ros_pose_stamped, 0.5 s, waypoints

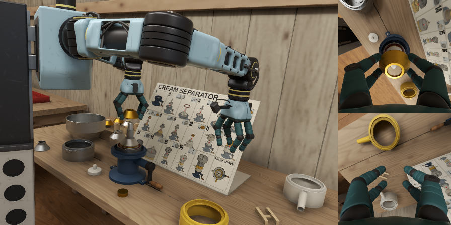R 451 -416 230, 0 1 -100, 0 100 1, 37, tips 19 -26 132, 19 27 131, -19 26 131, -19 -25 131. L 267 -71 239, 0 1 -100, 100 -9 -1, 53, tips 19 34 131, 19 -35 131, -19 -35 131, -19 35 131. Base. Camera -76 -939 473, 49 84 -22, 87 -49 9
right_pose: {position: {x: 0.4512, y: -0.4162, z: 0.2298}, orientation: {x: -0.001, y: 1.000, z: 0.003, w: 0.000}}
right_gripper: {position: 0.0368}
right_thumb: {thumb_x: 0.0189, thumb_y: -0.0263, thumb_z: 0.1316}
right_index: {index_x: 0.0186, index_y: 0.0267, index_z: 0.1313}
right_middle: {middle_x: -0.0186, middle_y: 0.0257, middle_z: 0.1308}
right_ring: {ring_x: -0.0186, ring_y: -0.0254, ring_z: 0.1310}
left_pose: {position: {x: 0.2674, y: -0.0708, z: 0.2389}, orientation: {x: -0.739, y: -0.674, z: -0.003, w: 0.006}}
left_gripper: {position: 0.0530}
left_thumb: {thumb_x: 0.0193, thumb_y: 0.0341, thumb_z: 0.1306}
left_index: {index_x: 0.0186, index_y: -0.0351, index_z: 0.1309}
left_middle: {middle_x: -0.0186, middle_y: -0.0352, middle_z: 0.1313}
left_ring: {ring_x: -0.0186, ring_y: 0.0346, ring_z: 0.1310}
base: {forward: 0.0000, left: 0.0000, turn_left: 0.000}

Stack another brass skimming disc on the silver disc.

right_pose: {position: {x: 0.4512, y: -0.4155, z: 0.2301}, orientation: {x: -0.002, y: 1.000, z: 0.003, w: 0.000}}
right_thumb: {thumb_x: 0.0189, thumb_y: -0.0262, thumb_z: 0.1316}
right_index: {index_x: 0.0186, index_y: 0.0264, index_z: 0.1313}
right_middle: {middle_x: -0.0186, middle_y: 0.0255, middle_z: 0.1308}
right_ring: {ring_x: -0.0186, ring_y: -0.0257, ring_z: 0.1311}
left_pose: {position: {x: 0.2638, y: -0.0881, z: 0.1814}, orientation: {x: -0.746, y: -0.666, z: -0.001, w: -0.001}}
left_gripper: {position: 0.0384}
left_thumb: {thumb_x: 0.0190, thumb_y: 0.0236, thumb_z: 0.1292}
left_index: {index_x: 0.0186, index_y: -0.0184, index_z: 0.1283}
left_middle: {middle_x: -0.0186, middle_y: -0.0184, middle_z: 0.1285}
left_ring: {ring_x: -0.0186, ring_y: 0.0191, ring_z: 0.1283}
base: {forward: 0.0001, left: 0.0000, turn_left: 0.000}
